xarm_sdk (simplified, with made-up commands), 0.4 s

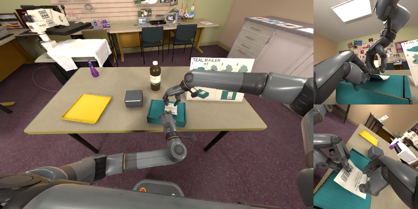R 568 -40 823, -5 1 -100, 14 99 0, 32, tips 17 23 123, 26 71 124, 6 71 125, -15 71 121. L 500 -31 817, 88 -4 -47, -41 -55 -72, 0, tips 16 -40 123, 24 -49 125, 6 -44 64, -13 -42 57. Base. Head 6 49. Camera 128 7 1309, 66 6 -75, 10 -100 0
right.set_servo_cartesian([568.5, -40.3, 822.7, -180.0, -2.9, 172.0])
right.set_gripper_position(284)
right.move_thumb(16.6, 22.6, 123.3)
right.move_index(25.7, 71.1, 124.2)
right.move_middle(5.6, 71.4, 124.6)
right.move_ring(-14.8, 71.5, 121.2)
left.set_servo_cartesian([499.8, -31.2, 816.5, -123.2, -30.0, -74.3])
left.set_gripper_position(0)
left.move_thumb(15.7, -39.5, 123.1)
left.move_index(23.7, -49.2, 124.5)
left.move_middle(5.6, -44.4, 64.3)
left.move_ring(-13.5, -42.1, 57.4)
base.move(0.0, 0.0, 0.0)
head.move(5.6, 48.7)

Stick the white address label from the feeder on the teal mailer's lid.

right.set_servo_cartesian([571.1, -41.5, 818.5, -180.0, -2.9, 172.0])
right.set_gripper_position(286)
right.move_thumb(16.6, 22.6, 124.1)
right.move_middle(5.6, 71.2, 124.6)
right.move_ring(-15.1, 71.5, 121.3)
left.set_servo_cartesian([501.1, -31.0, 816.4, -123.2, -30.0, -74.3])
left.move_thumb(17.6, -47.0, 121.4)
left.move_index(23.6, -45.5, 123.2)
left.move_middle(5.6, -44.7, 64.9)
left.move_ring(-13.3, -41.4, 58.1)
head.move(5.4, 48.7)
